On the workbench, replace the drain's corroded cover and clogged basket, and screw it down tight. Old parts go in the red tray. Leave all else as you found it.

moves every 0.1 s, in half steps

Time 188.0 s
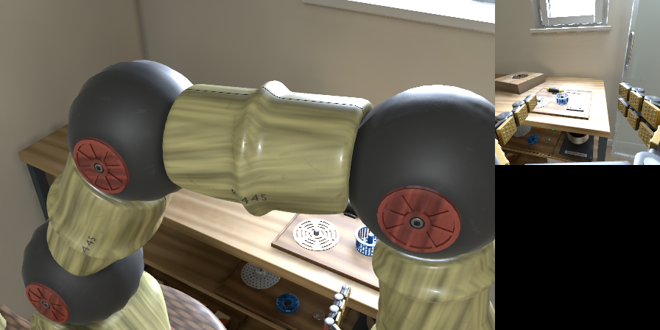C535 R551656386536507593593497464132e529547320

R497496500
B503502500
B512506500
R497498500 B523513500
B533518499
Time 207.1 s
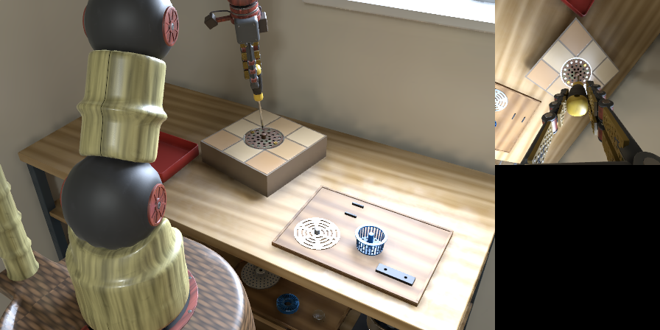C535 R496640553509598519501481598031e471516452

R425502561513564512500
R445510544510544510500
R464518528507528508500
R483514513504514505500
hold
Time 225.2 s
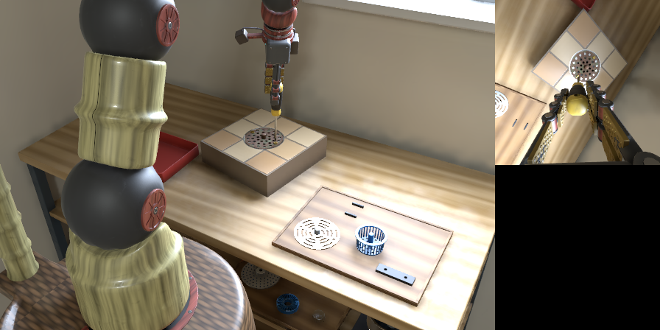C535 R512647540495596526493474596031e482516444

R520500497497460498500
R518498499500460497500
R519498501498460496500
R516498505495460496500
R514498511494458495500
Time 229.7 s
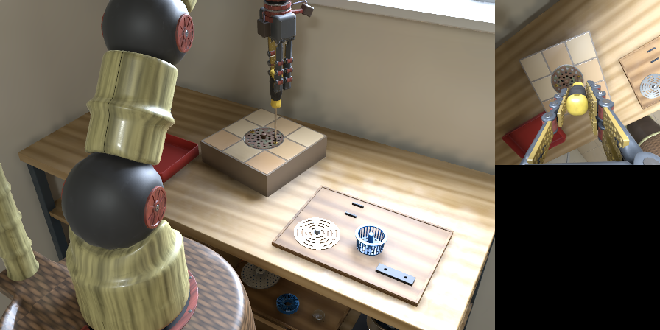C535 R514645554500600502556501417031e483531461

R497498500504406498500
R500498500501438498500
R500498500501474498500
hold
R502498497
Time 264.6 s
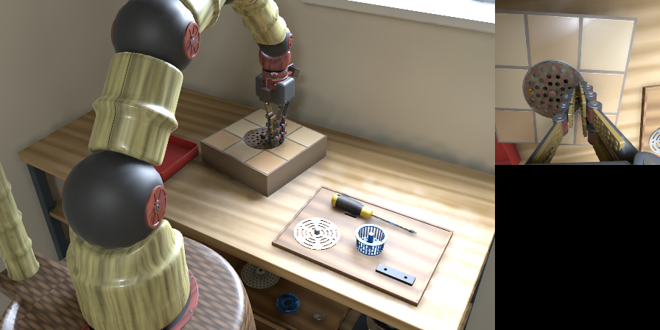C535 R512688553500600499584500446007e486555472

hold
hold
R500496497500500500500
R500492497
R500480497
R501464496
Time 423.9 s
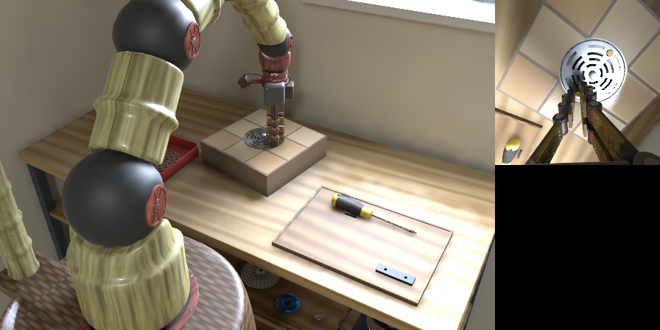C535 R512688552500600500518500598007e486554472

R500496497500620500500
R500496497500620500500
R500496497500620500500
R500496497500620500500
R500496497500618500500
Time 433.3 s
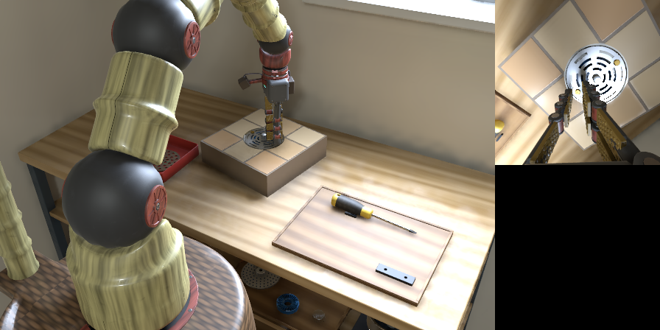C535 R512686552500600499471501596017e486553472

R501496498500380500500
R501496498500380500500
R501496498500382500500
R500496497500382500500
R501496498500380500500
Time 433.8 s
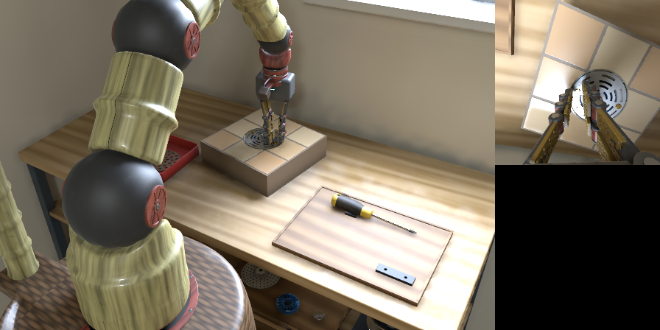C535 R512686553500600499402500522017e486553472

R501496498500380500500
R501496498500380500500
R500496497502380501500
R500498497502380501500
R500500497500380500500
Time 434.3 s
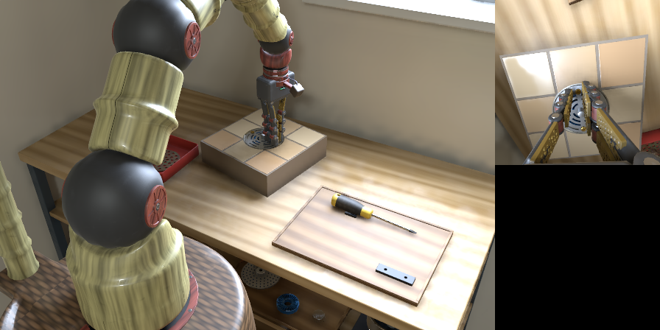C535 R512686553500600500426499433017e486553472

R500502497501380498500
R498502499501380498500
R500500497500382500500
R500500497500388500500
R500498497500428500500
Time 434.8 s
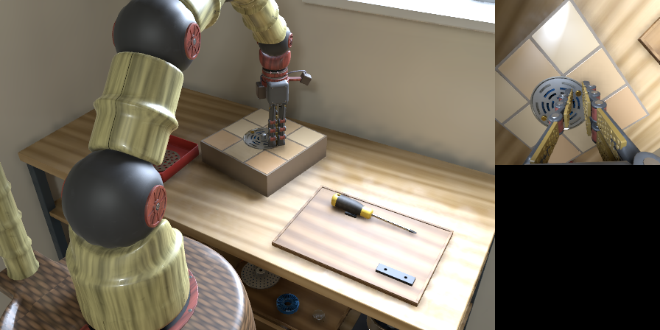C535 R512687553500600499528499404017e486554473

R500498497500470500500
hold
hold
R501496496502506501491
R501496496502508501500
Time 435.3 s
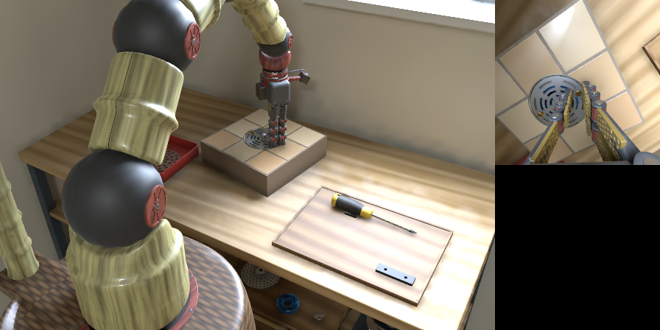C535 R512687553500600499531500405017e486554473

R501496496500510500500
R501496498500518500500
R501496498500554500500
R501496498500592500500
R501496498501614498500
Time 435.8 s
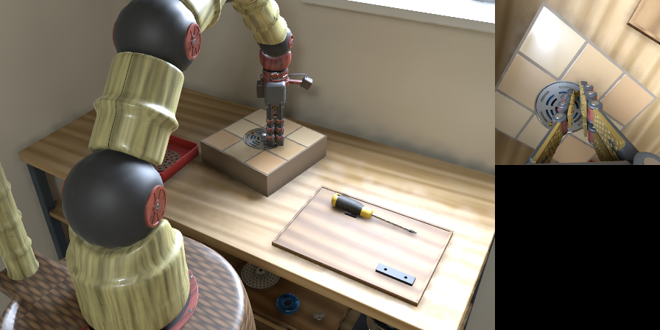C535 R512688553500600499495499400008e486555473

R501496498501618498500
R502496497500620500500
R502496497502620501500
R502496497502620501500
R502496497500620500500
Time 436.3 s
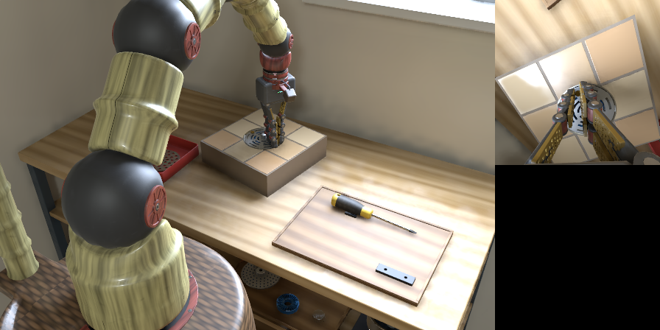C535 R513688552500600500406500465008e486554472

R502496497500620500500
R501496496500620500500
R501496496500620500500
R501496496500620500500
R500496497500620500500
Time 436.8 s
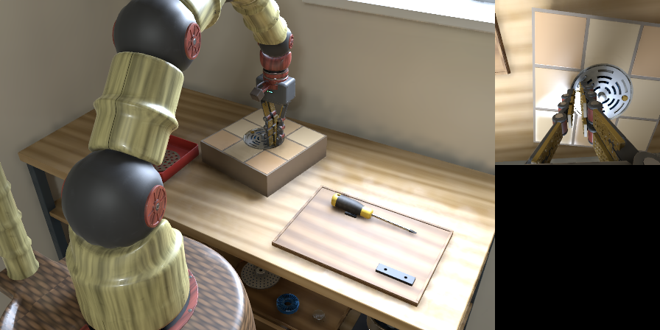C535 R513688552500600499423500564008e486554472

R500496497501620498500
R500496497501620498500
R500496497500618500500
R500496497502618501500
R500496497502620501500
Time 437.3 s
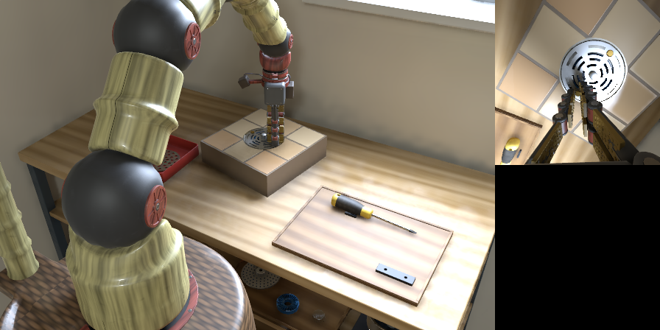C535 R512688552500600499518501598008e486554472

R500496497501620498500
R500496497500620500500
R498496499500620500500
R501496498500620500500
R501496498500620500500
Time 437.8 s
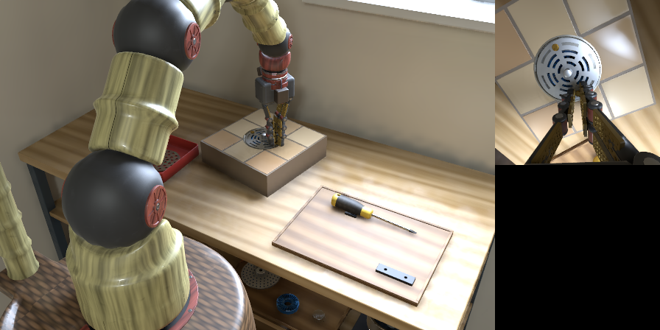C535 R512688552500600499594500533008e486554472

R501496498500612500500
R501496498500574500500
hold
hold
hold
R500494497501496498509
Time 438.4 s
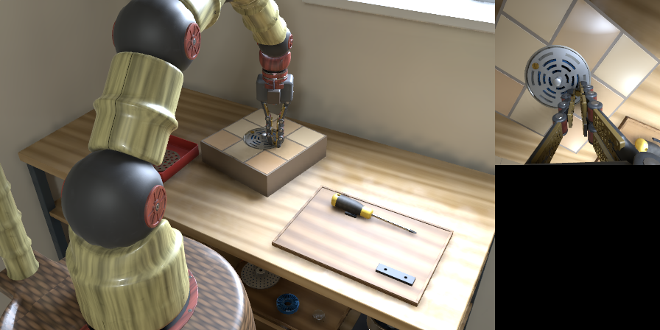C535 R512688552500600499600500490008e486555473

R500494497501492498500
R501492498500490500500
R501492498500482500500
R500490497500446500500
R498492493500404500500
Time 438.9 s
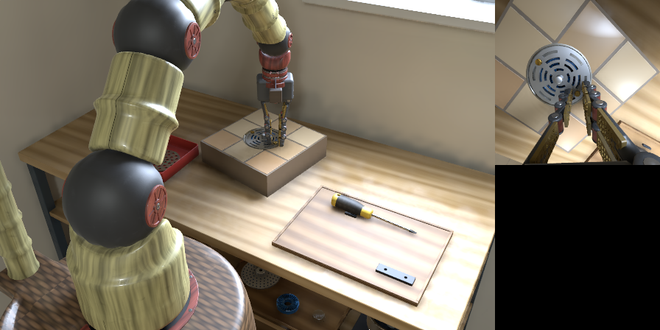C535 R512687553500600499600500502017e485554472

R499490494500382500500
R501490496500376500500
R502492497500376500500
R502496497500376500500
R501496496500378500500
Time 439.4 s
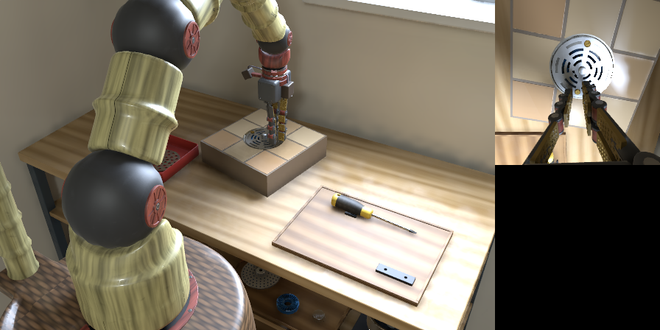C535 R512686552500600500549500587017e485553472

R501496496499376502500
R502496497500376500500
R502496497500376500500
R502496497500378500500
R501496498500376500500
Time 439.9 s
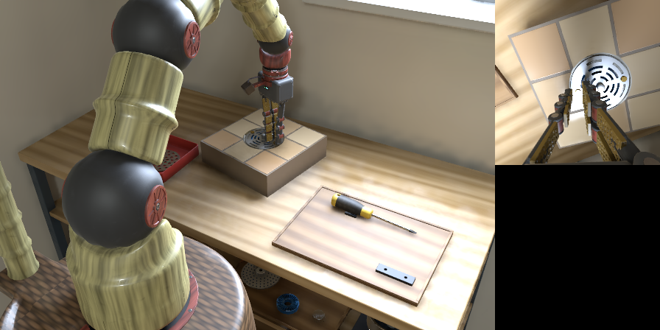C535 R513686552500600499437501577017e486553472

R501496498500376500500
R500496497500376500500
R500496497500378500500
R500496497500376500500
R501496498500376500500
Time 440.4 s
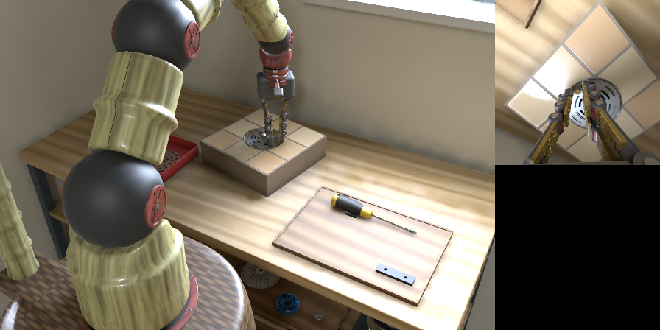C535 R513686552500600499402500480017e486553472

R501496498500376500500
R500498497500376500500
R498500499500376500500
R498500499500378500500
R500502497500378500500
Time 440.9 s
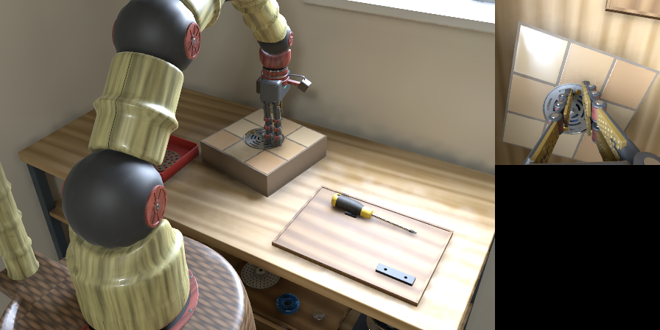C535 R512686553500600499463499407017e486554472

R500500497502376501500
R498502496502384501500
R500498497502424501500
hold
hold
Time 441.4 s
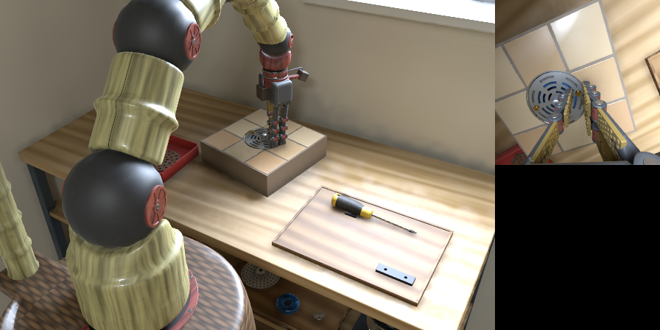C535 R512687553499600499548500412017e486554473

R501496496501500498500
hold
R500496497
R500496497500502500491
R500498497500504500500
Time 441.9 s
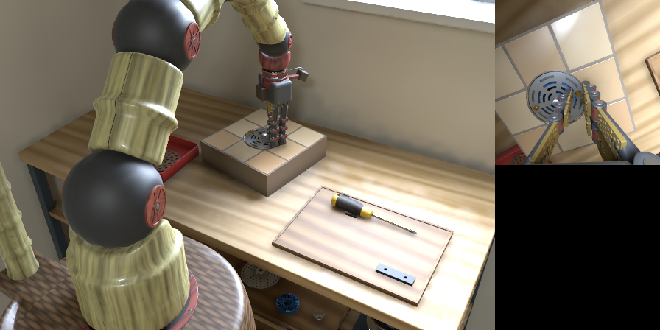C535 R512687553500600500548500412017e486554472

R500498497500508500500
R500496497500510500500
R500496497500518500500
R501494498502554501500
R501494498502594501497
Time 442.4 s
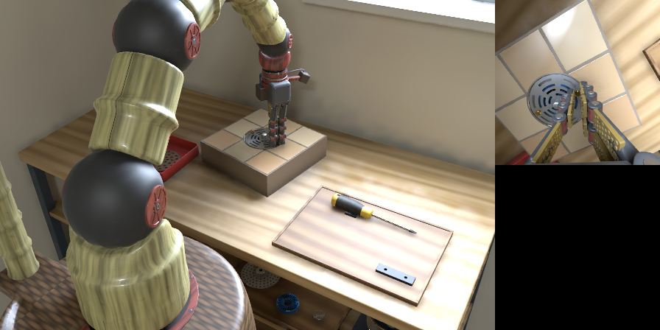C535 R512688553500600499530499405008e486554472

R501494498500618500500
R501494498500624500500
R502496497500624500500
R502496497500624500500
R502496497500624500500
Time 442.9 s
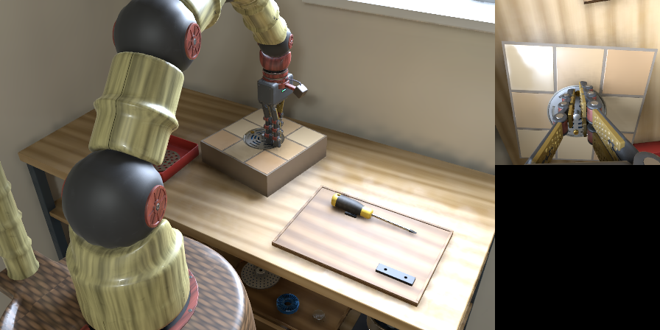C535 R512688553500600499431499428007e486555473

R501496496500624500500
R501496496500624500500
R501496496500624500500
R501496496500624500500
R500494497500624500500
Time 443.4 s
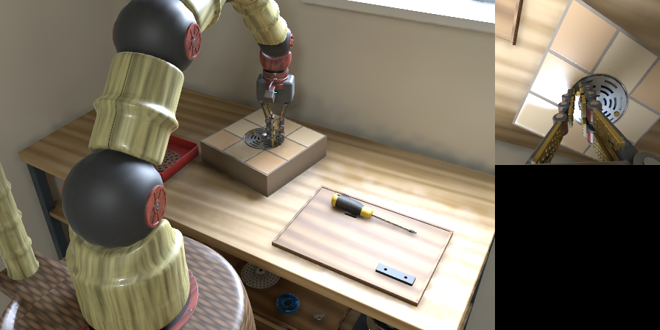C535 R513688552500600499404500528007e486554472

R500494497500624500500
R500496497501622498500
R500496497501622498500
R500496497500624500500
R500496497502624501500
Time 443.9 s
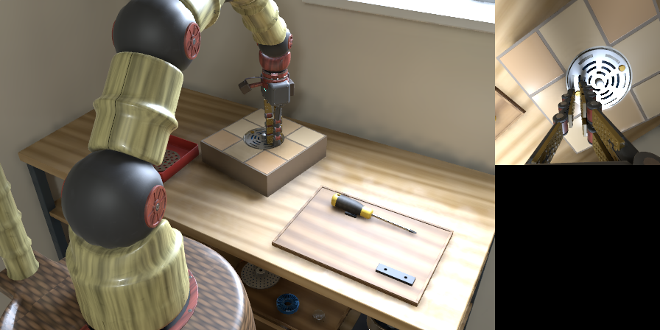C535 R512688552500600499481501598007e486554472

R500496497502624501500
R500496497500624500500
R500496497500624500500
R500496497500624500500
R500496497501624498500
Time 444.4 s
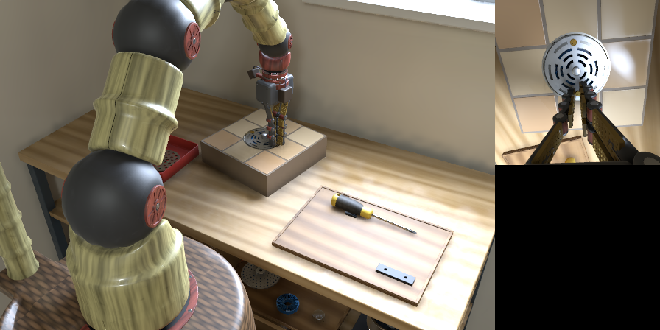C535 R512688552500600499578501562007e486554472

R501496498500624500500
R501496498500616500500
R501496498500576500500
hold
hold
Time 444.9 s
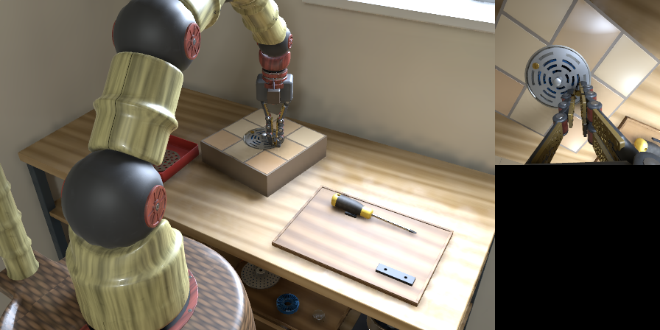C535 R512688552500600499600500490007e486555473

hold
R500496497503496500510
R500494497503492500500
R500494497500490500500
R501492498500482500500
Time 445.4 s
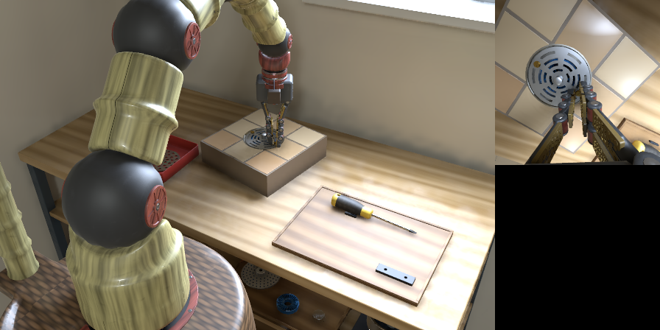C535 R512688552500600499600500496008e486554472

R502490497500446500500
R502488497500404500500
R502488497500380500500
R501492496500374500500
R501492496500374500500
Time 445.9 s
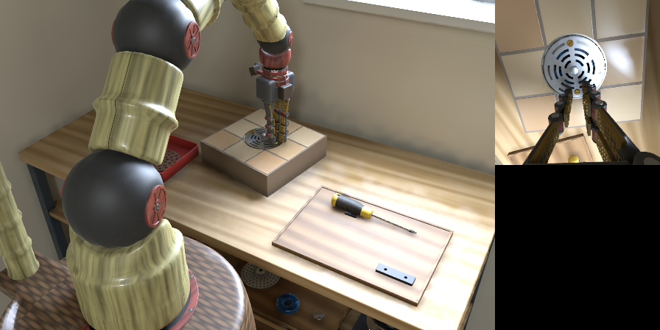C535 R512686552500600499574500567017e486553472

R499494494500374500500
R501496496500374500500
R501496496500374500500
R502496497500374500500
R501496498500374500500
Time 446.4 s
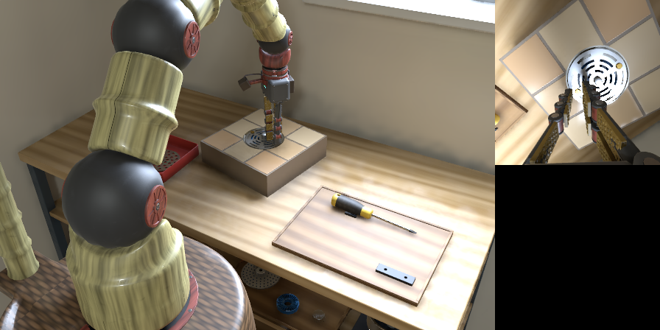C535 R512686552500600499462501593017e485553472

R501496498500374500500
R501496498500376500500
R501496498500376500500
R501496498500374500500
R501496498500374500500
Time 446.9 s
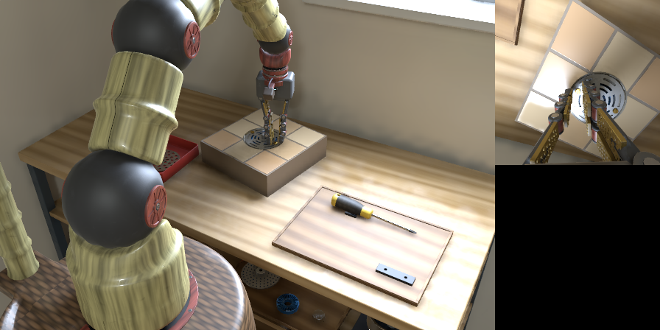C535 R513686553500600499402500519017e486553472

R501496498500374500500
R500496497500374500500
R500496497500374500500
R500496497500374500500
R500496497500374500500
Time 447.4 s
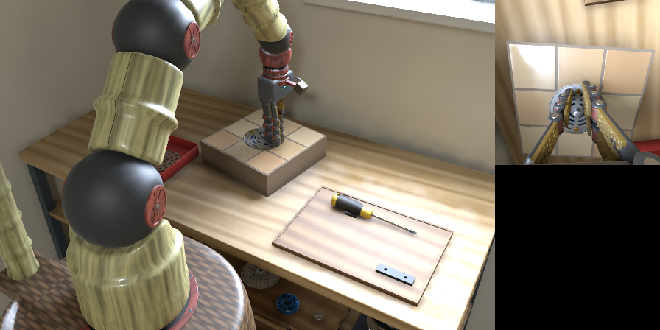C535 R513686553500600499440500420017e486553472

R500498497500376500500
R497500498500376500500
R498502496500374500500
R500500497500374500500
R500500497502374501500
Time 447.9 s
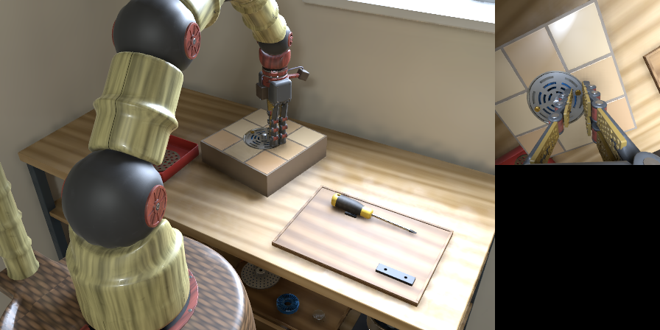C535 R512687553500600499554499416017e486554472

R500500497502382501500
R501500496500424500500
R501498496500470500500
R500496497
hold
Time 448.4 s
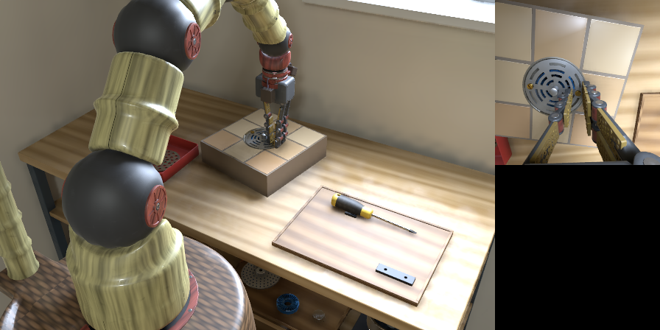C535 R512687553500600499585500448017e486554473

R500494497501500498491
R500496497501504498500
R500498497500508500500
R500498497500510500500
R501496498502518501500
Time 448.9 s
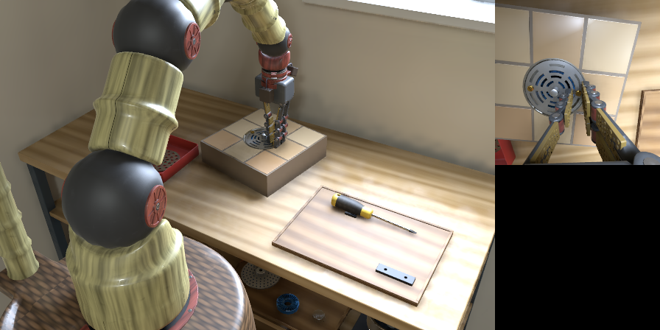C535 R512687553500600499582499443013e486554473

R501496498502554501500
R501496498500596500500
R501496498500620500500
R501496498500626500500
R501496498500626500500
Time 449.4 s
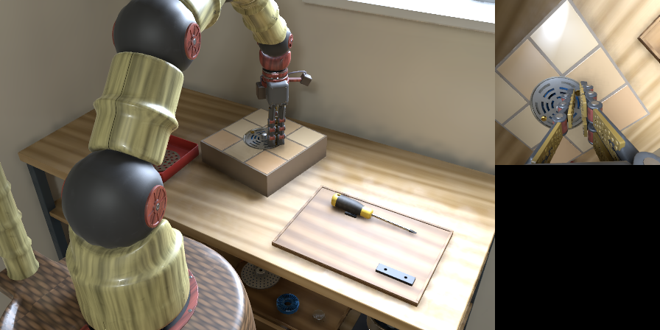C535 R512687553500600499508499400008e486554473

R501496498500626500497
R501496498500626500500
R501496498501626498506
R502496497501626498500
R502496497502626501500
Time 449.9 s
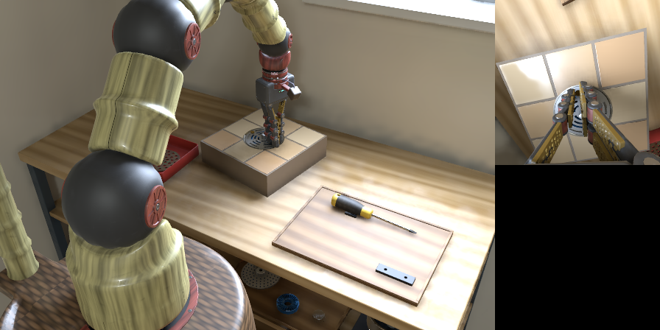C535 R513687553500600499414500449008e486554473

R501496496502626501507
R500496497500626500500
R501496498500626500500
R501496498500626500500
R500498497502626501500
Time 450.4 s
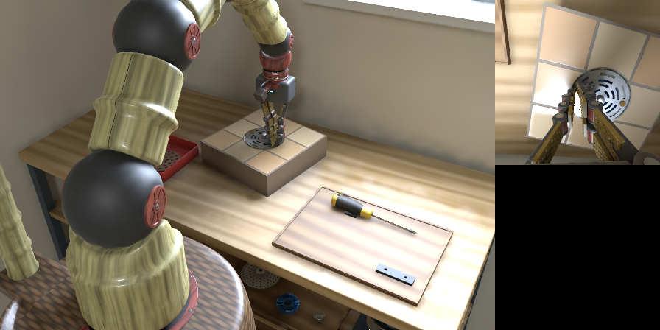C535 R512687552500600499416501554008e486554473

R500498497501626498500
R500498497501626498500
R500498497500626500500
R500500497502626501509
R498502496502618501500
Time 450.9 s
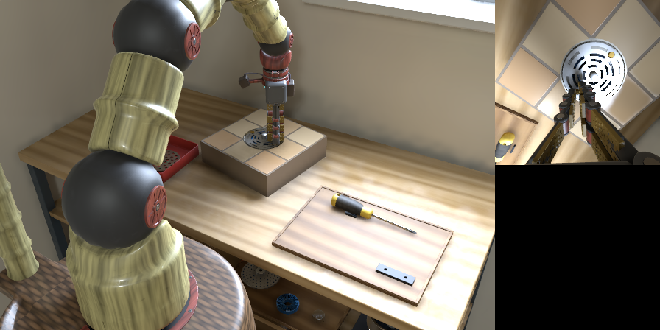C535 R513687552500600499510500599005e486554472

R498502496500576500500
hold
R498502496500504500500
hold
hold
R500496497500500500500
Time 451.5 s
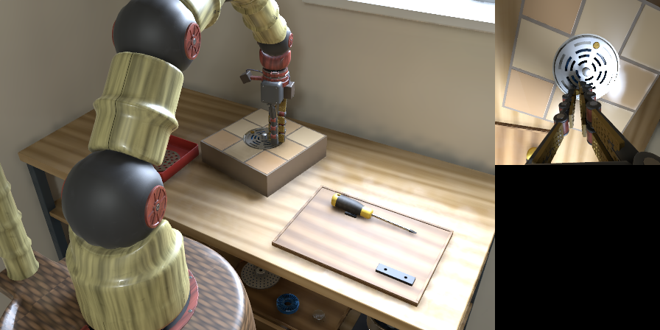C535 R513687552500600499533501594005e486554472

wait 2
R501496496
hold
R501496496500500500534
R501494496
R500492497
